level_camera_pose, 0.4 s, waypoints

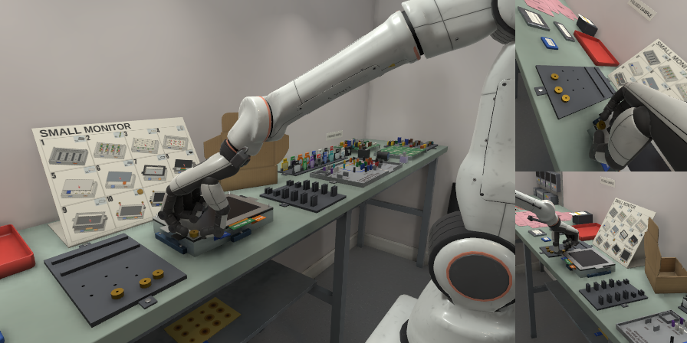R -140 299 602, -5 100 2, -98 -5 19, 12, tips 24 43 154, 24 91 157, 8 62 105, -14 57 94, -31 56 84. Base. Camera 339, 0 25 97, 100 2 0
R465575400495600502402495519012t500500500i500500500m500500500r500500500l500500500 B500500500

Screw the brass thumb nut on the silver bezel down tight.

R465575400495600499404495471011r500500499
